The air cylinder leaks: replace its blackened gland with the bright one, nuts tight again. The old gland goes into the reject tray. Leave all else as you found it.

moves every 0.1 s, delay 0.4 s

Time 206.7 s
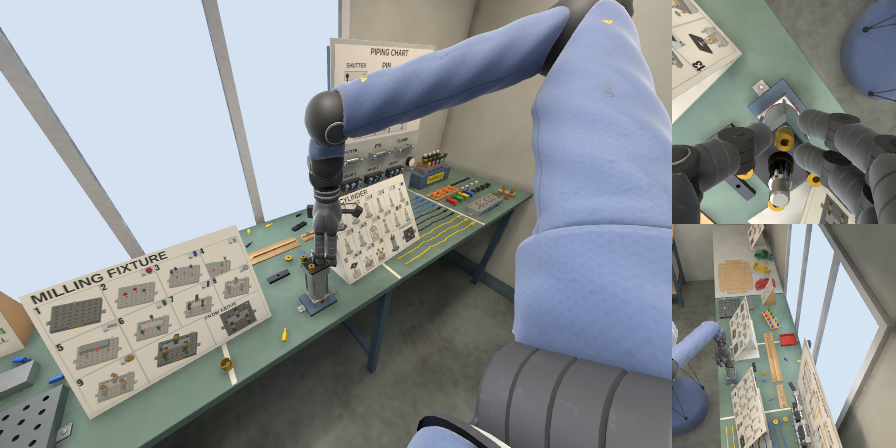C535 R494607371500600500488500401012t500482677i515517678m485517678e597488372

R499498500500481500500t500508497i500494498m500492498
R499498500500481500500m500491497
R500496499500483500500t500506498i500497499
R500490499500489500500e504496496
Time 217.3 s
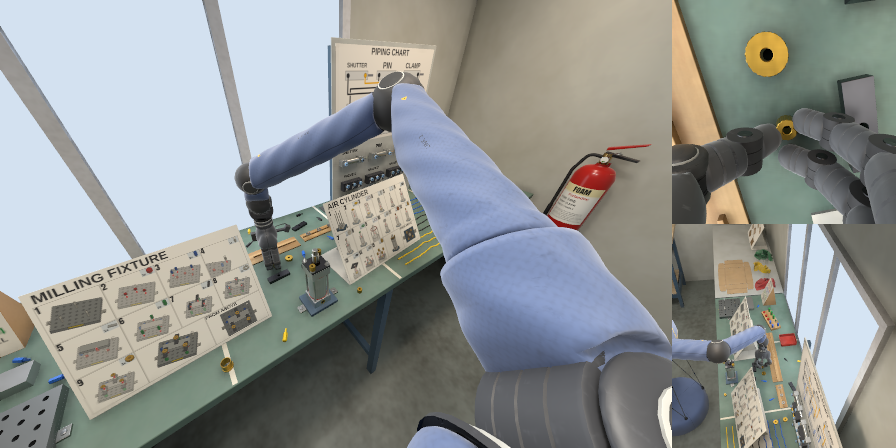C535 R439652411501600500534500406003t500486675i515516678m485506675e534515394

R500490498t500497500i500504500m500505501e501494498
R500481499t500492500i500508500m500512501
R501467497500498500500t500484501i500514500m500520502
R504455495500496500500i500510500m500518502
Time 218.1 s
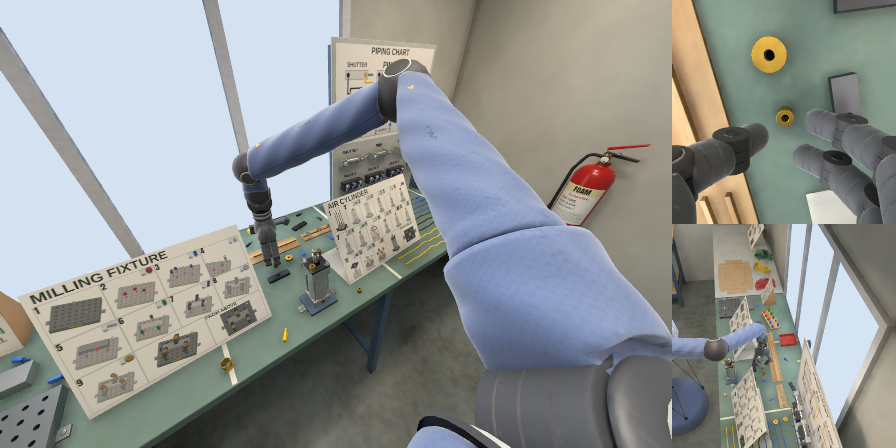C535 R440639410500600500537500407035t500470677i515530678m485525677e538506391

R523455479499483499500e527472485
R523455478499483499500e528473484
R524456477499483499500e529474483
R525459474499483499500e530476483
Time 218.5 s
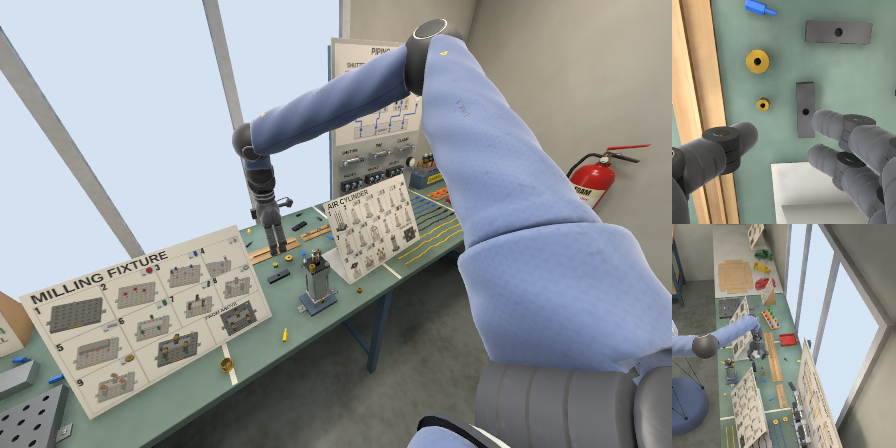C535 R448620403500600501555501416041t500468677i515531678m485531678e549492385

R527467468499484499500e531481484
R529476463500486499500e533486486
R531486458500488499500e533492488
R531492456499489499500e533495490
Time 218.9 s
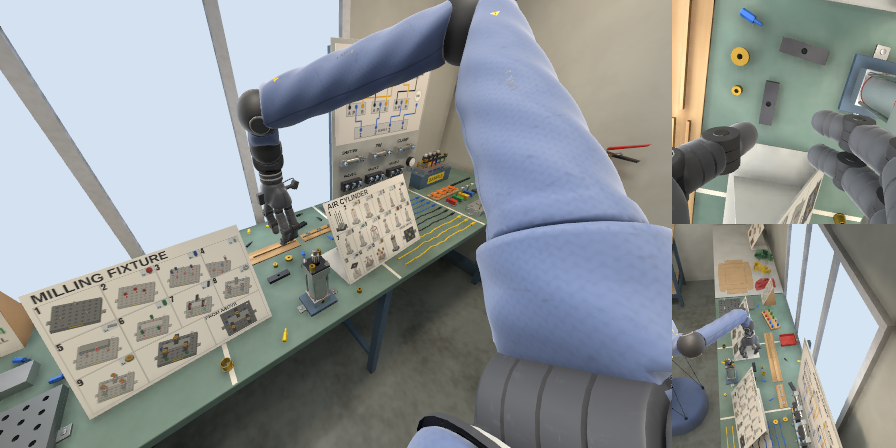C535 R458602394500600501574501433041t500467677i515531678m485531678e562480377

R531495456499490499500e531498491
R528496458499491499500e529499491
R522503466499493499500e521503496
R515511477499495499500e513507502
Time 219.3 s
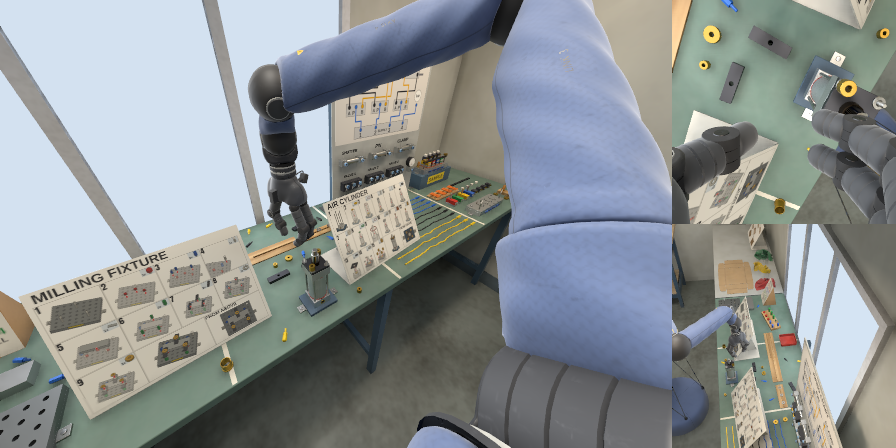C535 R471595377500600501585501448041t500467677i515531678m485531678e576475371

R507516488e505510507
R502517495499499500500e501510507
R500510497
hold
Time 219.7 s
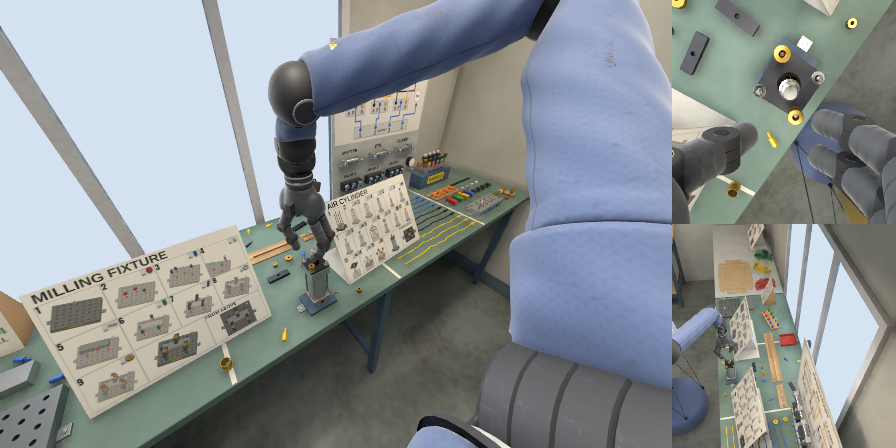C535 R481596364500600501590501457041t500467677i515531678m485531678e584475369

hold
hold
R499504499t500505500i500495500m500496500
R498510500t500513500i500487500m500488500
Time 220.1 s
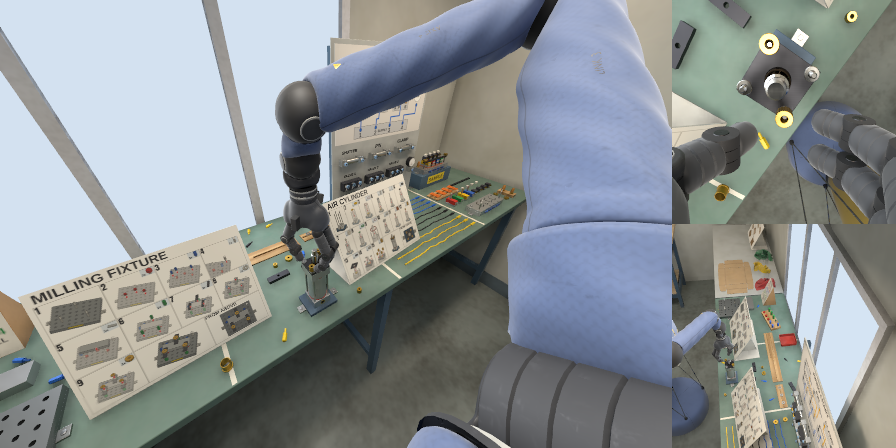C535 R482601362500600500591500458041t500467677i515531678m485531678e584477370

R498513499t500513500i500487500m500488500
R499512499t500512500i500487500m500487500
R500509498t500503499i500497499m500498499
R500506498500500500500t500506498i500495498m500495498
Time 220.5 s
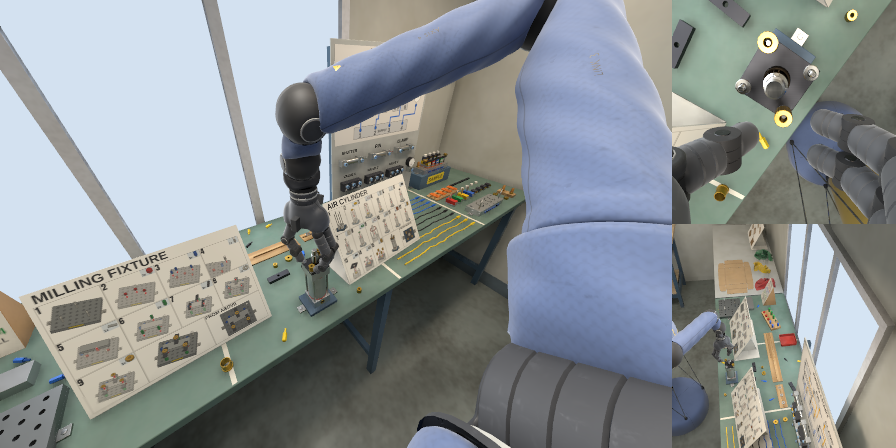C535 R481603363500600500591500458032t500473677i515526679m485527678e583478372

R499503498t500502499i500498499m500499499
Rt500505499i500495499m500496500
Rt500507498i500493498m500494499
Rt500509497i500491497m500493498
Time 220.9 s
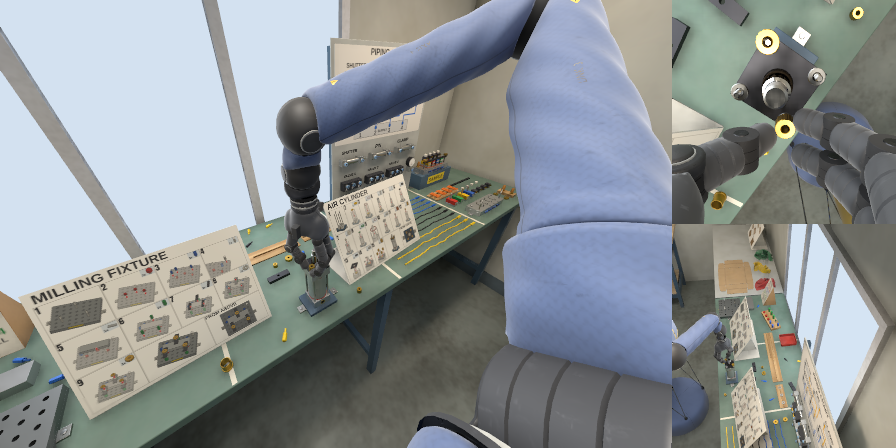C535 R481608363500600500591500458012t500483676i515516678m485517677e582481374

R500498499
R500496498i500491497
R500490498i500490497
R498485497
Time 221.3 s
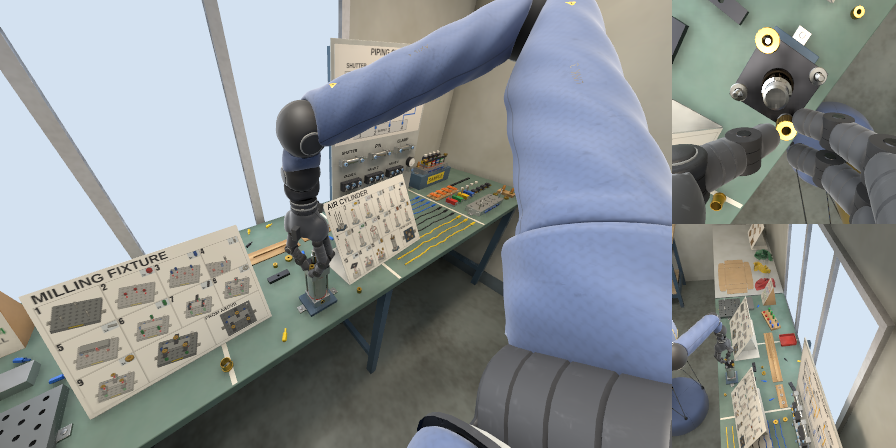C535 R481608363500600500591500458005t500486676i515516678m485511676e581481374

R492484493500499500500e496491495
R483488488500497500500e484489496
R470495481500495499500
R460504474500494500500
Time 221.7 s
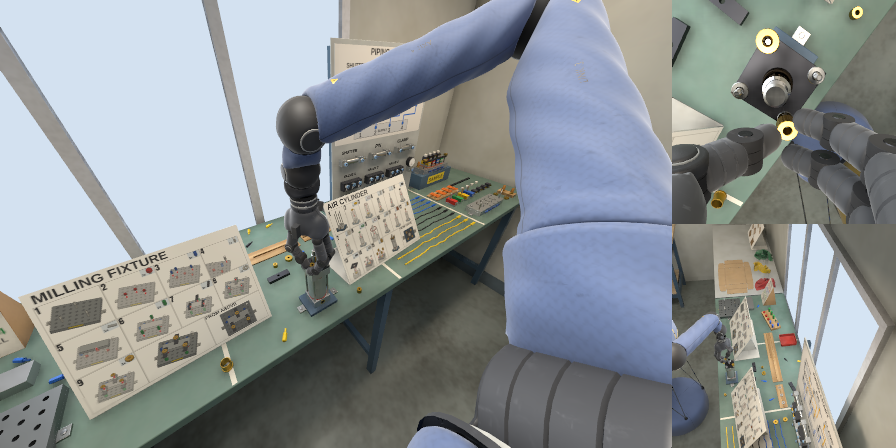C535 R481605362500600500591500458004t500487676i515516678m485509675e582480373

R458514471500493500500e448500509
R462523471500493500500e447505510
R468532472500494501500e449513512
R473539473500494501500e453521516
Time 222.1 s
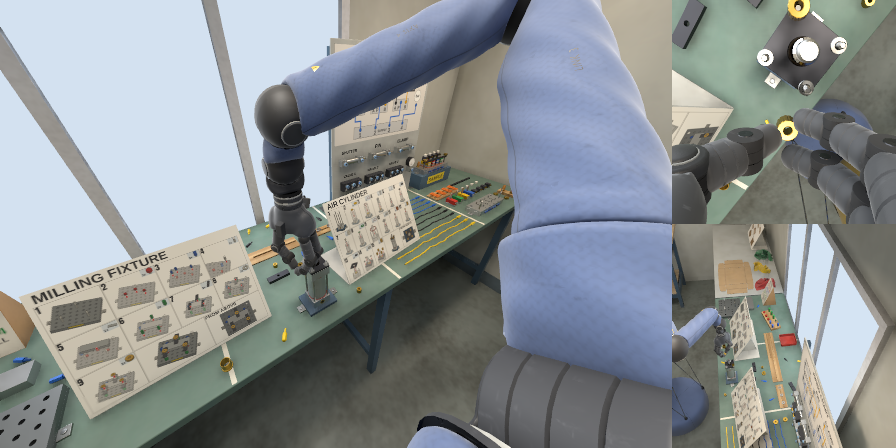C535 R469603355500600500593500464004t500487676i515516678m485509675e568475373

R477543475499494501500i500489496e453525515
R478544476499494501500
R479544477500494501500
R482545480500495501500
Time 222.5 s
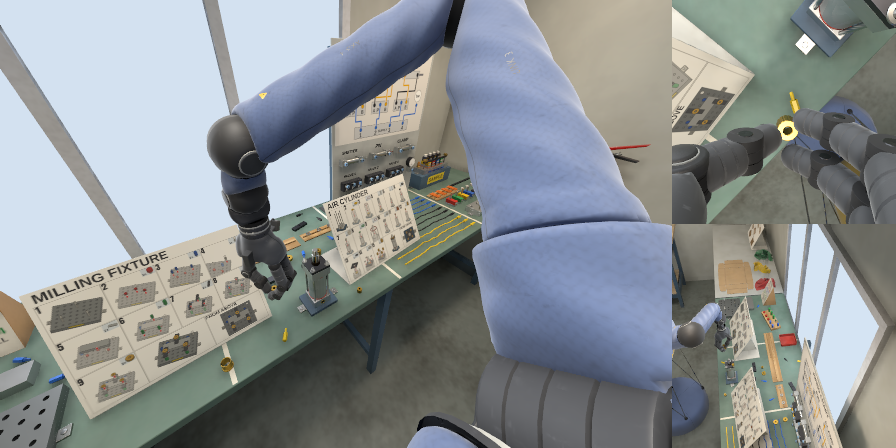C535 R456616344501600501596499473004t500487676i515516678m485509675e545478377

R488544486500497501500e466533511
R494542492e475531510
R498533496
R500523498
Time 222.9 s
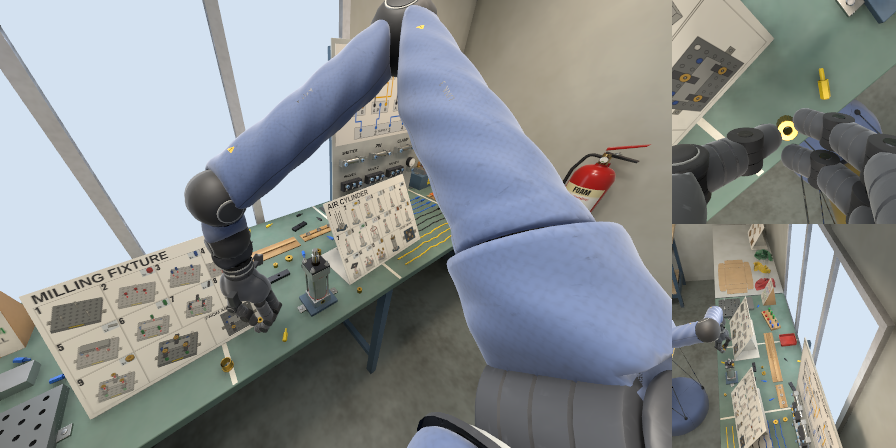C535 R447636335501600500598499481004t500487676i515516678m485509675e524490382

R500512499
R500506499
hold
hold
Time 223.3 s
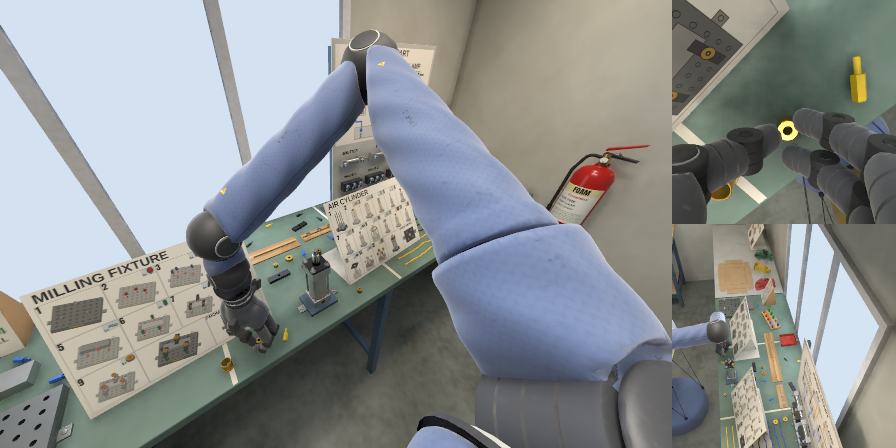C535 R445651333500600500598500482004t500487676i515516678m485509675e516501385

hold
Rt500504498i500491497
R500498499t500502499i500497499
Rt500499500i500501500m500501500
